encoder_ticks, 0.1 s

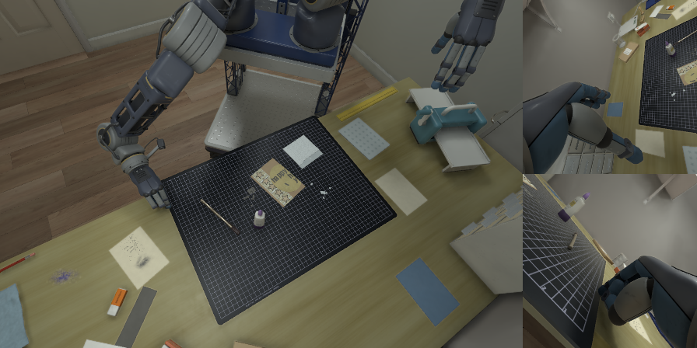R joints -11 83 -44 83 -46 -92 41, 813 -125 11, 35 44 -83, 52 64 56, 0, tips 18 37 67, 15 40 104, 5 37 63, -9 34 56. L joints 47 0 -1 119 42 42 -75, 532 373 356, 0 0 -100, -100 0 0, 81, tips 13 10 103, 18 -89 104, 3 -89 105, -11 -90 102. Torso joints 412. Camera 1008 152 666, -47 -9 -88, -26 97 5
1922,2992,1552,2994,1521,996,2516,0,18,37,67,15,40,104,5,37,63,-9,34,56,2580,2051,2033,3398,2521,2531,1196,81,13,10,103,18,-89,104,3,-89,105,-11,-90,102,412

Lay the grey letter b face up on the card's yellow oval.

1911,2977,1540,3006,1506,1013,2534,0,18,37,67,15,38,103,5,36,63,-9,34,56,2580,2051,2033,3399,2521,2531,1196,81,13,10,103,18,-89,104,3,-89,105,-11,-90,102,412
